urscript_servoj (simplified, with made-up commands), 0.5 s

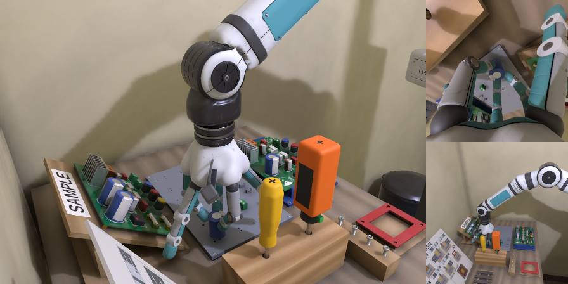R joints -15 57 69 0 54 84, 708 170 53, 0 0 -100, 35 -94 0, 25, tips 0 -19 146, 103 -34 137, 12 17 147, -13 18 146, -103 -33 138. Torso joints 714. Base. Camera 790 604 420, -16 -88 -45, -98 19 -3
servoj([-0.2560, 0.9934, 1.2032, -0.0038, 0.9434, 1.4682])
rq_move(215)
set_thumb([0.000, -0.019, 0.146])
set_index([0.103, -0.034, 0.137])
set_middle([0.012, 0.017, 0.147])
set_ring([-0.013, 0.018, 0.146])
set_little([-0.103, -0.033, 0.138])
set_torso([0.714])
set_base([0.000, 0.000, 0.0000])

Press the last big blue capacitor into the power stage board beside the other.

servoj([-0.2043, 0.7544, 1.5843, 0.0015, 0.7989, 2.0501])
rq_move(239)
set_thumb([0.000, -0.001, 0.135])
set_index([0.093, -0.030, 0.144])
set_middle([0.002, 0.002, 0.137])
set_ring([-0.004, 0.004, 0.137])
set_little([-0.100, -0.032, 0.140])
set_base([0.000, 0.000, 0.0001])
